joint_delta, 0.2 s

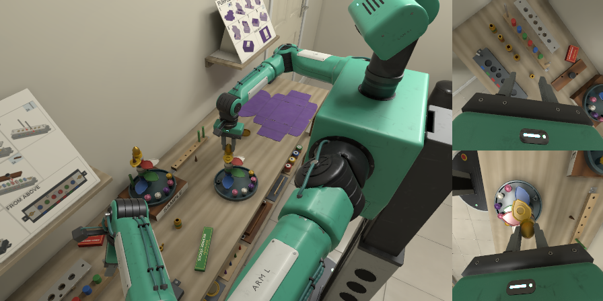R joints 78 32 -95 112 76 -83 158, 491 -83 202, 0 1 -100, 97 22 0, 27. L joints 53 83 -66 117 55 -75 -100, 514 515 254, 33 27 -90, 65 -76 1, 51. Torso joints 776. Base. Camera 72 670 975, 37 -64 -67, -87 -49 0

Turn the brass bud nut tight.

R500500500500500500499511 B500500500
